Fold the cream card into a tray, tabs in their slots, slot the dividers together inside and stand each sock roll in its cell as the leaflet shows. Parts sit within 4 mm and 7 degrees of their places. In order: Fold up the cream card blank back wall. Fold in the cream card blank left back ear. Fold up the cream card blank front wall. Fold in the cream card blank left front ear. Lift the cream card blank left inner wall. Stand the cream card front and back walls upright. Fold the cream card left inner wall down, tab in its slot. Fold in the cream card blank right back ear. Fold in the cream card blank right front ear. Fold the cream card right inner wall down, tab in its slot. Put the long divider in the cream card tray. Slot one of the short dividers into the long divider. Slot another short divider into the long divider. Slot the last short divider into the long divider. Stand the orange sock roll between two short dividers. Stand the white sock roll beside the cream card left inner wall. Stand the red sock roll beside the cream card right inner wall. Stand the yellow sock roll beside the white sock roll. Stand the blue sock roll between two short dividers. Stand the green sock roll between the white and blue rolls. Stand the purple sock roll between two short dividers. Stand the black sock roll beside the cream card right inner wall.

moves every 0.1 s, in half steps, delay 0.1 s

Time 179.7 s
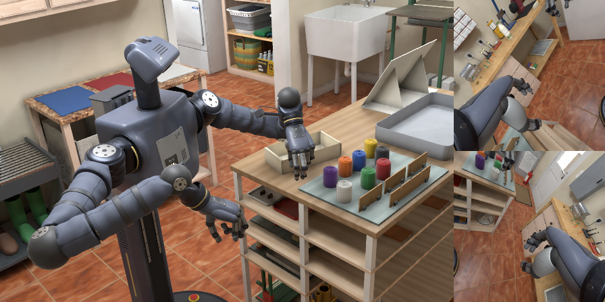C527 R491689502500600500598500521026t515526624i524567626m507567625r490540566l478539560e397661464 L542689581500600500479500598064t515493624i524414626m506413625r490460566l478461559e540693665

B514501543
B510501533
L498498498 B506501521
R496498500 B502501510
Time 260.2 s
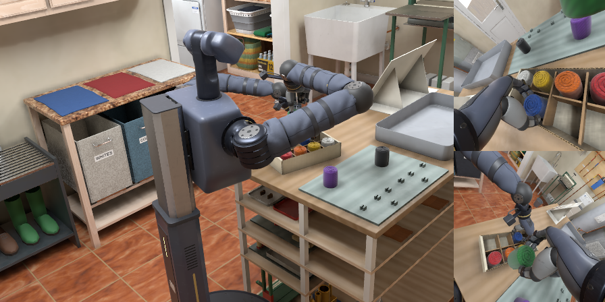C527 R552681674500600500535500594046t515515624i524576625m506576625r490542556l478542551e587635582 L565725709501600501406500534047t516485624i524423625m507424625r490457556l478459551e467666739

Lt500502500i500498500m500498500
Lt500503500i500496500m500496500
Lt500504500i500496500m500496500
Rt502515498r500501500 Lt500502500
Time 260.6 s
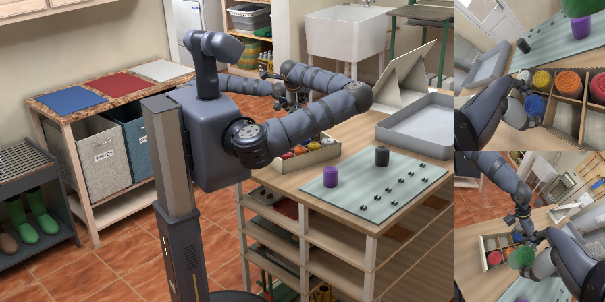C527 R552681674500600500535500594046t515515624i524576625m506576625r490542556l478542551e587635582 L566725709501600501406500534053t516488624i524420626m507421625r490457556l478459551e467666739

Li500498500m500498500r500502502l500501501
L500496500
L500478500m500499500
R502500504 L496458502r500500503l500500501
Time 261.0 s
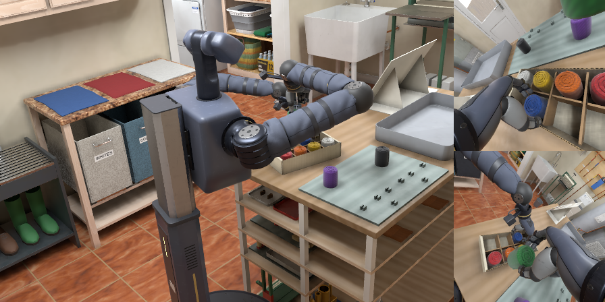C527 R552681674500600500535500594046t516515624i524576625m506576625r490543556l478542551e586635582 L566725709501600501406500535056t516489624i524418626m507418625r490458557l478460551e467666739

R512510519 L481444507500506500500t499500500r500500504l501501505
R525522538 L461442515500512500500t499499500r500501503l501501504
R539536561 L440456527498518500500r500502504
R550544576e490530543 L423472538498522502500r500502503l500500502
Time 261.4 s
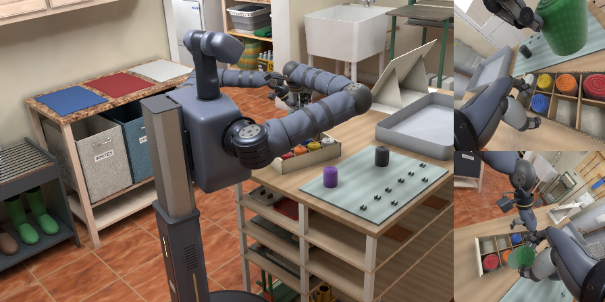C527 R556684679500600500535500594046t516515624i524576625m506576625r490543556l478542551e586637584 L560713711501600501408501540056t515489624i524418626m507418625r490459561l479461556e463662740

R555550583e486532551 L415480539500524502500r500501503
R557548585502500498500e481534555 L413482539500524500500r500500502l500500502
R557550585 L419484534500522500500l500500502
R555550583 L429486530500520502500r500499501
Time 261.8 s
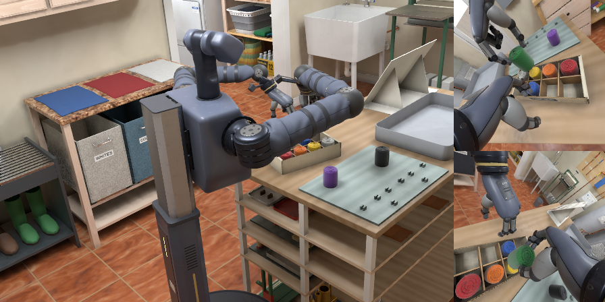C527 R568694697500600499535501594046t516515624i524576625m506576625r490543556l478542551e583644595 L542709719501600500416501555056t515489624i524418626m507418625r490461564l478461558e446660740

R552546576 L446490524500516502500r500499501
R547540568 L464492517498510502500l501500501
R536528551 L481496509498506502500r500500501
R521518532
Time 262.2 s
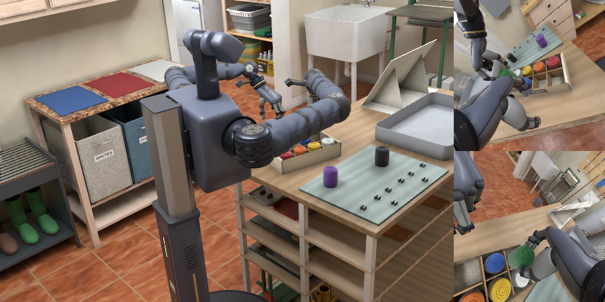C527 R579704713500600499535501594046t516515624i524576625m506576625r490543556l478542551e575654610 L532707724501600500422501563056t515489624i524418626m507418625r490460566l479461559e436659738

R511508515
hold
hold
hold
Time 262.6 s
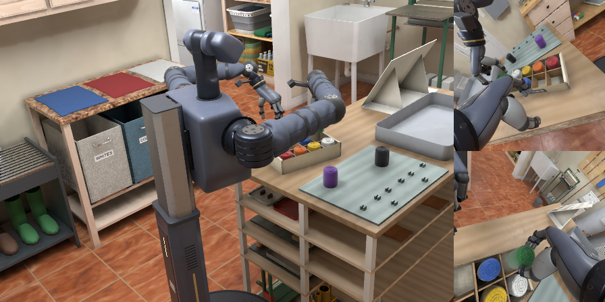C527 R580705715500600500535500594046t516515624i524576625m506576625r490543556l478542551e574655612 L532707724500600500422501563056t515489624i524418626m507418625r490460566l479461559e436659738

R502520498
R502540498t500515498m500493499
R500554498500498500500e500524498
R500556500e498530498
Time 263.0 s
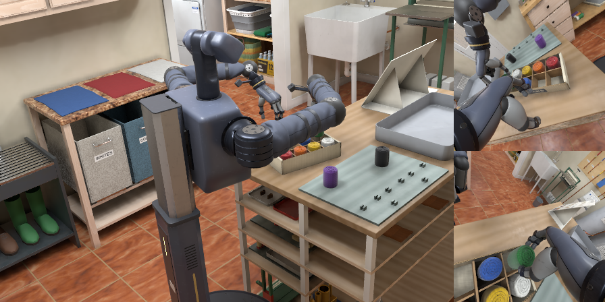C527 R581711715500600500535500594046t516515624i524576625m506576625r490543556l478542551e574657611 L532707724500600500422500563056t515489624i524418626m507418625r490460566l479461559e436659738

R500556500e496542500
R500550500e494542502
R500540498
R500526498
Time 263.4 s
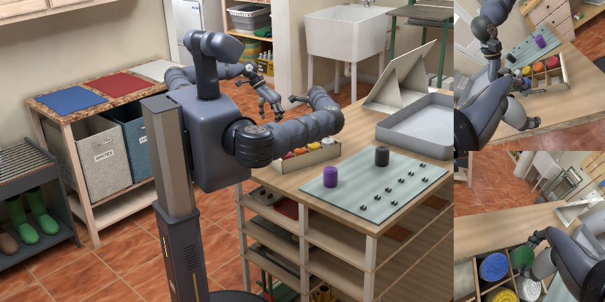C527 R581722715500600500534500594046t516515624i524576625m506576626r490543556l478542551e573665612 L532707724500600500422501563056t515489624i524418626m507418625r490460566l479461559e436659738

R500514500
hold
hold
hold
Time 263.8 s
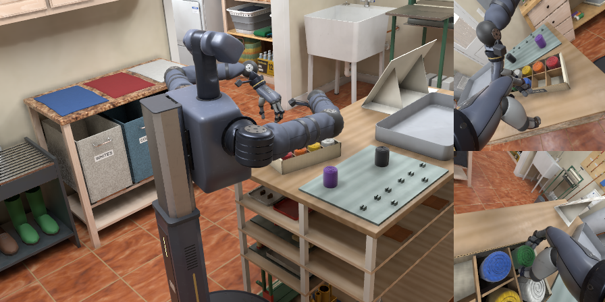C527 R581725715500600500534500594046t516515624i524576625m506576626r490543556l478542551e572667612 L532707724500600500422500563056t515489624i524418626m507418625r490460566l479461559e436659738

R500498498t500508499i499496499m500496499 Lt500506500i500494500m500494500
Rt500499500i500499500m500499500
Rt500498500i500502500m500502500
Rt500498500i500503500m500503500
Rt500497500i500504500m500504500
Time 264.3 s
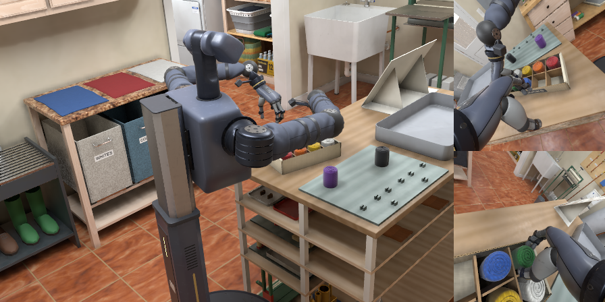C527 R581725715500600500534500594050t516512624i524578625m506578626r490543556l478542551e572667612 L532707724500600500422500563067t515494624i524412626m507412625r490460566l479461559e436659738

Ri500504500m500504500
Rt500499500
R500500500i500501500m500503500
R500486500m500503500 L505500490
R500460500 L516500471
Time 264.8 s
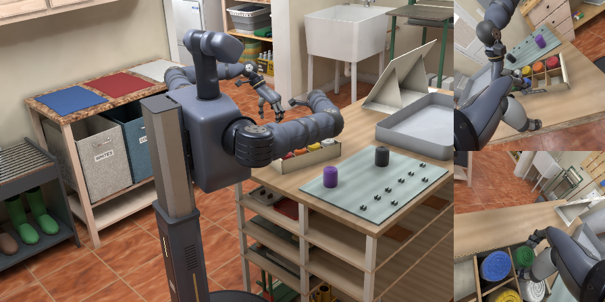C527 R581725715500600500534500594055t516510624i524582625m506580625r490543556l478542551e573667612 L532707724500600500422500563067t515494624i524412626m507412625r490460566l479461559e436659738

R513444485i500501500m500502500r500499502l500499502 L528500446
R537446461r500498504l500499503 L540498425
R561460439m500499500r500498507l501498506e545476439 L549498412e555500511
R576478424m500499500r500500504l501499503e548486428 L556498404e569498510
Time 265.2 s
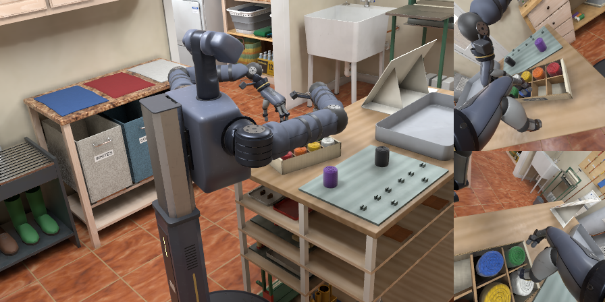C527 R584715711501600500534499594057t516511624i524582625m506583625r490542558l478541552e576663608 L537707714500600500422501563067t515495624i524412626m507412625r490460566l479461559e442660739

R581488418t499501500r500500502e545498421 L556500400
R579492418500498502500r500500502l500500502e539502421 L554500400
R577492420e532500424 L554500402
R579494420r500500502e528498432 L554500400
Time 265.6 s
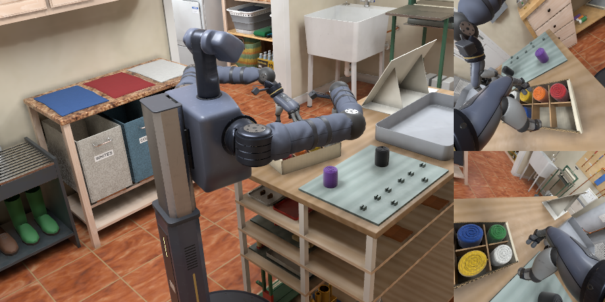C527 R600711695500600501534499594056t515511624i524582625m506582625r490541562l478540556e586661591 L549707693500600500422500563067t515495624i524412626m507412625r490460566l479461559e458659740

R581492420r500500502l500500502 L554500400
R581492418498498500500 L554500402
R579492418r500499501 L554498402
R579492418r500499501l501499501 L554500402
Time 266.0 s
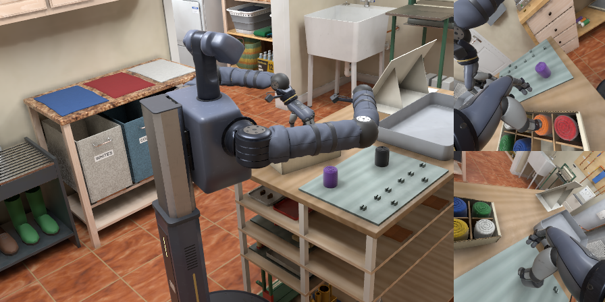C527 R619710675500600500533500594056t515511624i524582625m506582625r490541565l478540559e591662574 L562707670500600500423500563067t515495624i524412626m507412625r490460566l479461559e485660735

R579490420 L554500402e600496454
R581492420500498500500 L554500404e594492450
R574494426 L547498414
R561496437 L536500431
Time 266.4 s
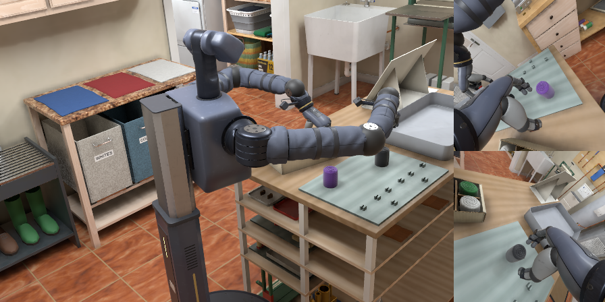C527 R634708660500600500532500595056t515511624i524582625m506582625r490540566l479539560e592662566 L572707651500600500423500563067t515495624i524412626m507412625r490460566l479461559e501659727

R544494455e500494480 L526498452500500498500
R528496472 L517500467
R517496483 L510500481
hold
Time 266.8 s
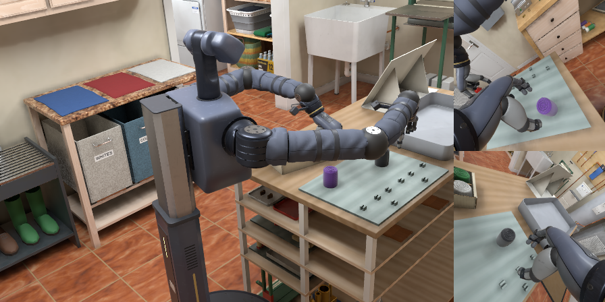C527 R644707649500600500532500595056t515511624i524582625m506582625r490540566l479539560e592662562 L578707640500600500422500563067t515495624i524412626m507412625r490460566l479461559e511659719

L502500498
hold
hold
hold
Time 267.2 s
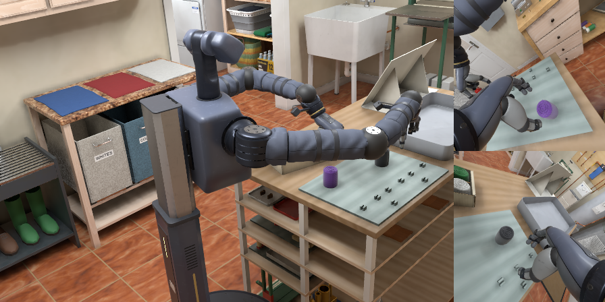C527 R645707648500600500532500595056t515511624i524582625m506582625r490540566l479539560e592662561 L579707638501600500423501563067t515495624i524412626m507412625r490460566l479461559e512660718

L500528502
L500554502
L500562502502500502500
L500554500
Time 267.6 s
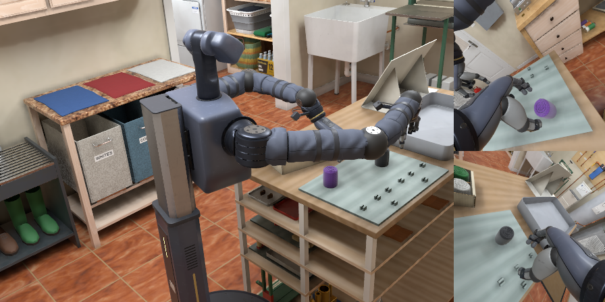C527 R645707648500600500532500595056t515511624i524582625m506582625r490540566l479539560e592662561 L579713638500600500423500563067t515495624i524412626m507412625r490460566l479461559e512663718

L498550498
L498542498
L500524500e498510500
Le500500500
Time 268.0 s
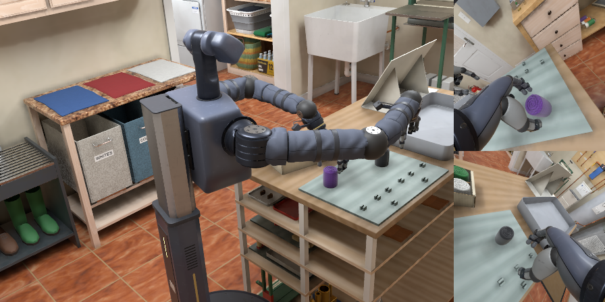C527 R645707649500600500532500595056t515511624i524582625m506582625r490540566l479539560e592662561 L579723638500600500423499563067t515495624i524412626m507412625r490460566l479461559e512669717

L500500500
hold
Rt500496500i500504500m500504500 Lt500495500i500504500m500504500
Rt500494500i500506500m500506500 Lm500505500
Ri500505500 Lt500495500i500504500m500505500
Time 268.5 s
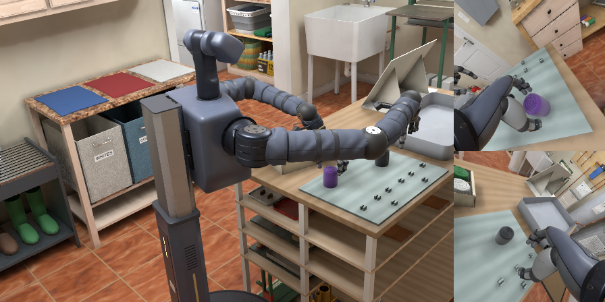C527 R645707649500600500532500595057t515511624i524583625m506583625r490540566l479539560e592662561 L579724638500600501423499563066t515494624i524413626m507413625r490460566l479461559e512669717

Lt500496500i500505500m500505500
Lt500496500m500505500
Lt500496500i500505500m500505500
Lt500496500i500505500m500505500
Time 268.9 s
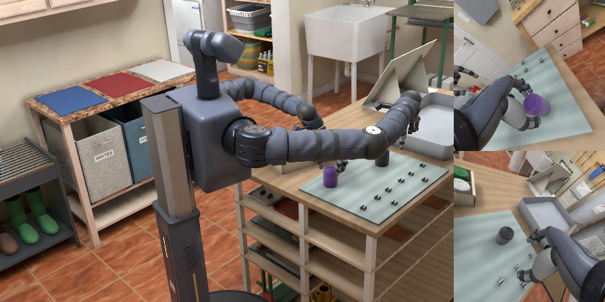C527 R645707649500600500532500595067t515506624i524588625m506588625r490540566l479539560e592662561 L579724638500600501423499563054t515488624i524419626m507419625r490460566l479461559e512669717

Lt500496500i500505500m500505500
Lt500501500i500505500m499500500
Lt500496500i499502500m500501500
Lt501490499i499503499m500504499r500500498l500500498
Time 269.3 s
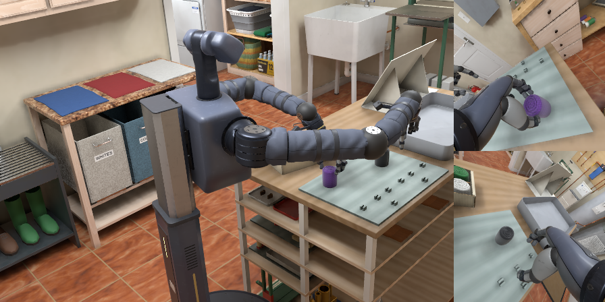C527 R645707649500600500532500595067t515506624i524588625m506588625r490540566l479539560e592662561 L579724638500600500423500563049t515487625i524423626m506423626r490460566l479461559e512669717

Lt501484498i499505499m500507498r500500497
R498498504 L500496500i499507499l501500497
R486498525 L500474500t501485498i499509499m500508498r500500497
R472500550 L500446500r500500497l501500498
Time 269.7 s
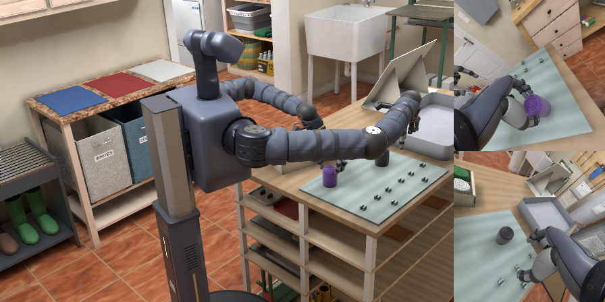C527 R645707649500600500532500595067t515506624i524588625m506588625r490540566l479539560e592662562 L579724638500600501423499563047t515485624i524423625m506424625r490460564l479461557e512669717

R460500569 L498420504l500500498
R456500577 L493406509500498500500r500500497l500500498e493444513
R462500567 L483418537500494500500e474452526
R472500546 L471442566500490500500r500500497l500499498e446466546
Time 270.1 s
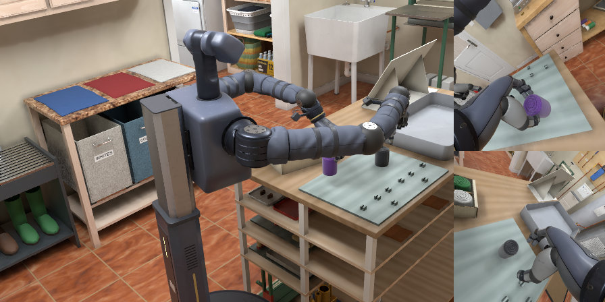C527 R637707664500600500532500595067t515506624i524588625m506588625r490540566l479539560e591662573 L578707640500600501422500562046t515485624i524423625m506424625r491460560l479461554e510658721

R486498523 L459474587500488500500e423486556
R493498509 L454494597500486500500e413496555
L454504601500484502500r499499498l500499498
L454508599500484502500
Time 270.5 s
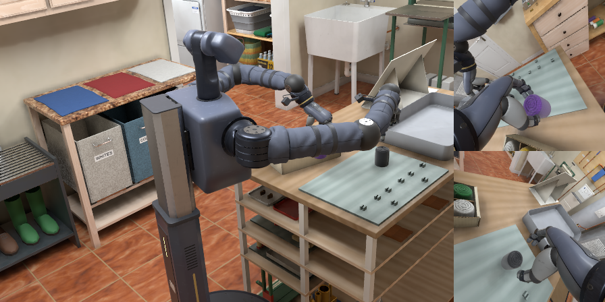C527 R634707668500600500532500595067t515506624i524588625m506588625r490540566l479539560e591662575 L571702656501600500417500556046t515485624i524423625m506424625r491460558l479460553e497656730

L454508599500486500500
L454508599500486500500r500498499l500499499
R500500500 L454506601500484502500
L456506599500484502500e411494515
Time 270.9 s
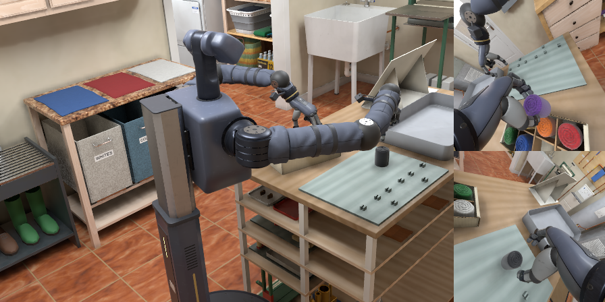C527 R634707668500600500532500595067t515506624i524588625m506588625r490540566l479539560e591662575 L561703678501600500411501546046t515485624i524423625m506424625r490459556l478459551e476658738

Re500492498 L459506589500486500500
L466504575500488500500
L473502556502492502500
L483502537502496502500
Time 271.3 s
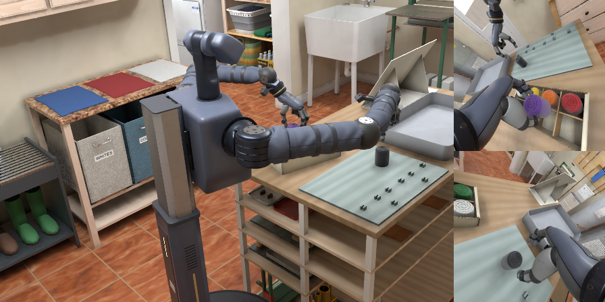C527 R634707668500600500532500595067t515506624i524588625m506588625r490540566l479539560e591660575 L552704697500600500407500537046t515485624i524423625m506424625r490458556l478458551e458658740

L493502517500498500500
hold
hold
hold
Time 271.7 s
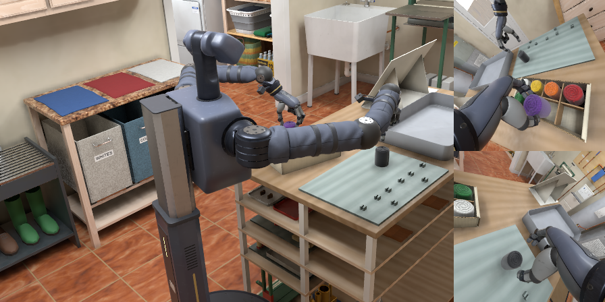C527 R634707668500600500532500595067t515506624i524588625m506588625r490540566l479539560e591661575 L550705702500600500406500535046t515485624i524423625m506424625r490458556l478458551e454658740

hold
R500528500 L502516498
R502554500 L502532498
R502564500 L502546498
R504556502 L502550500
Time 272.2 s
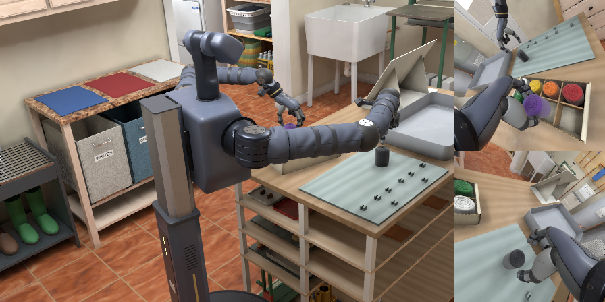C527 R634712668500600500532500595067t515506624i524588625m506588625r490540566l479539560e591664575 L550708701500600500406500535046t515485624i524423625m506424625r490458556l478458551e454659740

R502550500 L500552500
R498542500 L498550500
R498524500 L498542500
R500508500 L500532500
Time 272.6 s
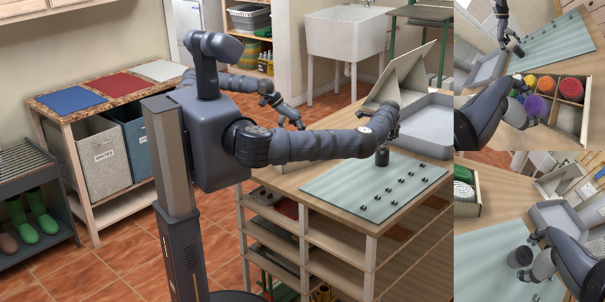C527 R635723669500600500532500595067t515506624i524588625m506588625r490540566l479539560e590669576 L551719702500600500406500535046t515485624i524423625m506424625r490458556l478458551e455663740

L500524500
L500518500
L500510500
hold
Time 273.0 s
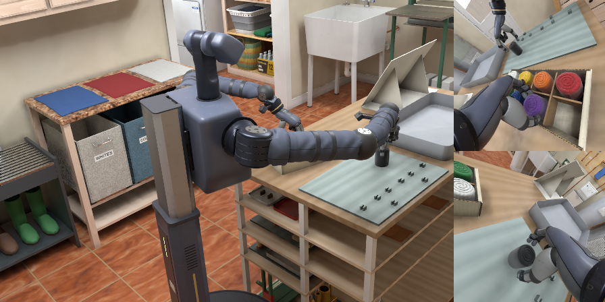C527 R635724669500600500532500595067t515506624i524588625m506588625r490540566l479539560e590670576 L551725702500600500406500535046t515485624i524423625m506424625r490458556l478458551e455665740

L500500498
hold
Rt500505500i500496500m500496500 Lt500488498i500506499m499505499
Rt500506500i500495500m500495500 Lt500496500i500502500m500502500
Ri500495500m500495500 Lt500501500i500499500m500499500
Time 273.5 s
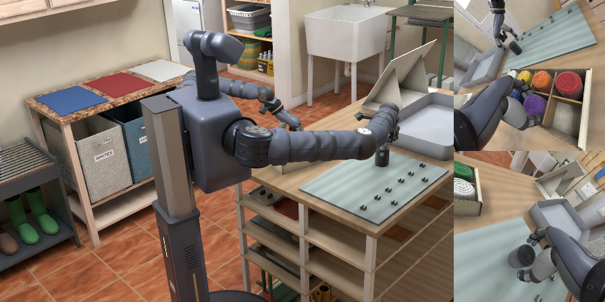C527 R635724669500600500532500595063t515508624i524586625m506586625r490540566l479539560e590670576 L551725702500600500406500535046t515485624i524423625m506424625r490458556l478458551e455665740

Rt500505500i500495500m500495500 Lt500502500i500498500m501498500
Rt500504500i500495500m500495500 Lt500503500i500496500m500497500
Rt500504500i500495500m500495500 Lt500503500i500496500m500496500
Rt500504500i500495500m500495500
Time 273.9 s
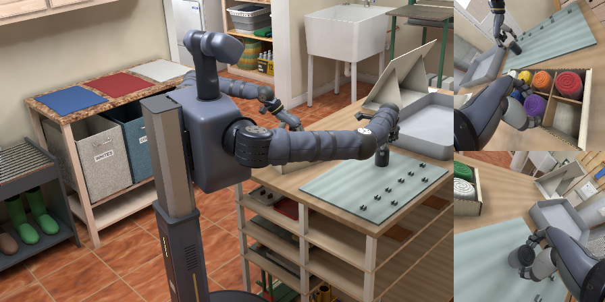C527 R635724669500600500532500595051t515514624i524580625m506580625r490540566l479539560e590670576 L551725701500600500406500535052t515488625i524420625m506421625r490458556l478458551e455665740

Rt500504500i500495500m500495500
Rt500501500i500499500m500499500 Lm500499500r500502503l500501501
Rt501508499i500498500m500497499r500500499l500500499 Lt500499500m500499500r500502506l501502505
Rt501514498i499495499m500495498r500500497l500500497 Lr500501505l500502504
Rt501515498i499493499m500494498l501500497 Lr500500503l501502506
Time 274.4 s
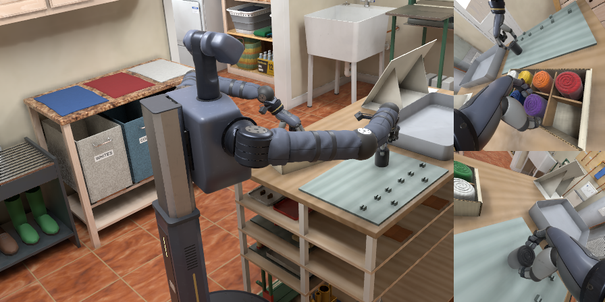C527 R635724669500600500532500595048t515515624i524578626m506577626r490540566l479539559e590670576 L551725702500600500406500535056t515489625i524418625m506418625r490460560l478460553e455665740

R500496500t501515498i499491499m500492498r500500497 L498496500r500499504
R500474500r500500497l501501497 L498478500l501501504
R500444500 L498456504r500500502l500500502
R498416500r500500497e507452493 L488444521r500500502
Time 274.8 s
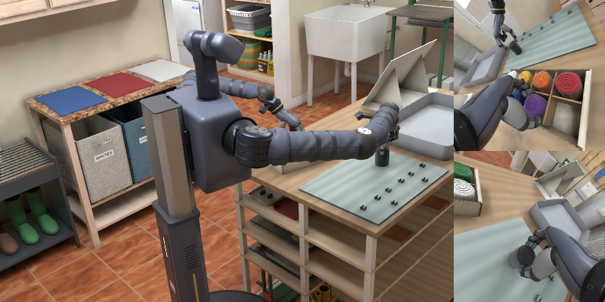C527 R635723669500600500532500595046t515516624i524577625m506577625r490540562l479539556e590669576 L551724702500600500406500535056t515489625i524418625m506418625r490459564l479461558e455664740

R488404501r500500497l500500498 L476446542l500500501
R459416511 L463462563r500501501
R426442518500502500500r500501497l500500498 L455480579r500501501
R406472524500504500500 L453490582
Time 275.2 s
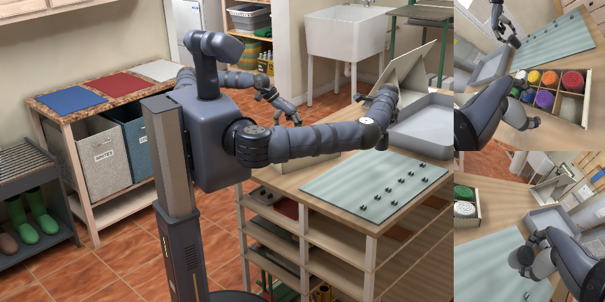C527 R631705669500600500532500595046t515515624i524577626m506577625r490540559l479540553e591660574 L546713710500600500406500535056t515489625i524418625m506418625r490459566l479461560e447661740

R396492526500506502500 L458492575
R391506527500506502500r500501499l500501499 L467494558
R393506527e497484510 L479496540
R393506527500504500500e496486522 L488498519e490492499
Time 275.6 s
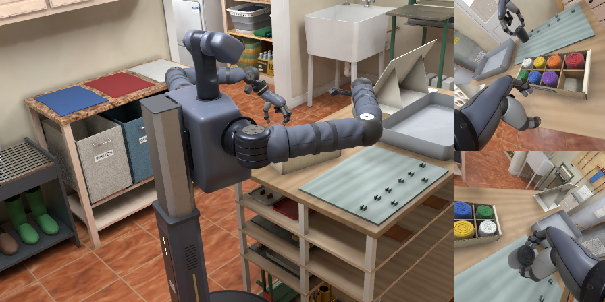C527 R610702675500600500536500593046t515515624i524577626m506577625r490541557l479540552e591657573 L538711725500600500406500535056t515489625i524418625m506418625r490460566l479461560e437659738

R391504527500506500500r499501499l500501499e493490532 L496500506
R389504527500504502500
R394504525500504502500
R393504527500504502500
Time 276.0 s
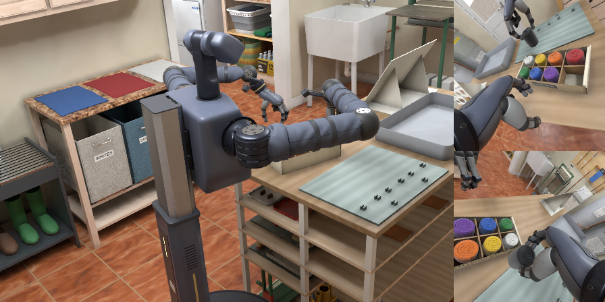C527 R587703681500600500539499592046t515515624i524577626m506577625r490542556l478542551e590654578 L536711728500600500406500535056t515489625i524418625m506418625r490460566l479461560e435658738

R391504527500504500500
R391504527498504500500
R391504527498506500500e470490568
R394504525500506500500e466488567
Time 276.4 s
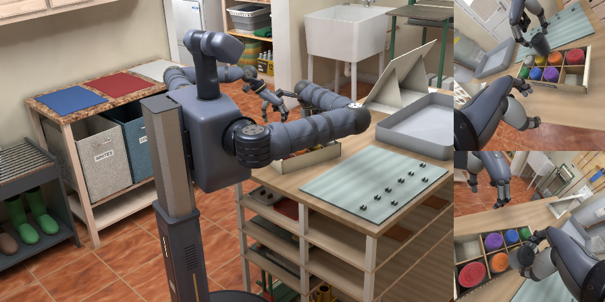C527 R564704687500600500542500591046t515515624i524577626m506577625r490542556l478542551e586654590 L536711728500600500406500535056t515489625i524418625m506418625r490460566l479461560e436658738

R398504526 L500498500
R414504521500502500500
R432502517500504500500
R453502510
